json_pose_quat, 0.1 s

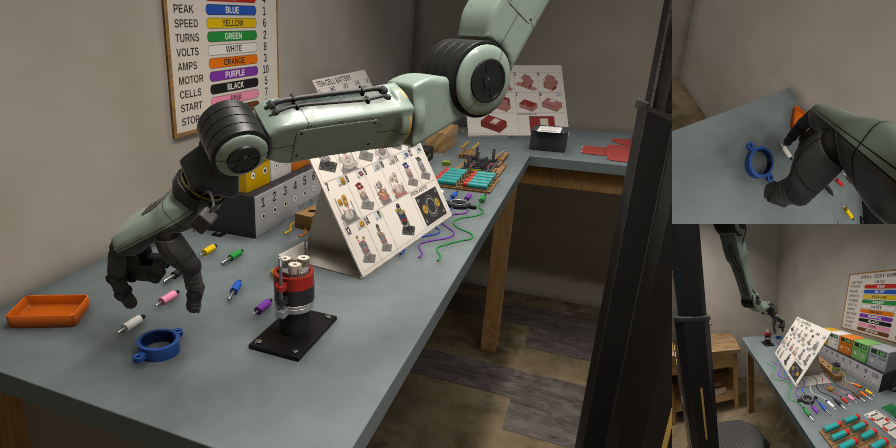R 643 308 77, -1 -18 -98, 100 2 -1, 47, tips 19 11 148, 19 101 150, 8 53 90, -14 48 79. Base. Camera 304 975 443, 14 -93 -34, -99 -15 1
{"arm": {"position": [0.643, 0.308, 0.077], "rotation": [0.059, 0.696, 0.713, -0.067], "gripper": 0.047, "thumb": [0.019, 0.011, 0.148], "index": [0.019, 0.101, 0.150], "middle": [0.008, 0.053, 0.090], "ring": [-0.014, 0.048, 0.079]}, "base": [0.000, 0.000, 0.000]}

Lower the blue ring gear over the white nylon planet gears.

{"arm": {"position": [0.649, 0.316, 0.059], "rotation": [0.060, 0.696, 0.713, -0.061], "thumb": [0.019, 0.010, 0.148]}}
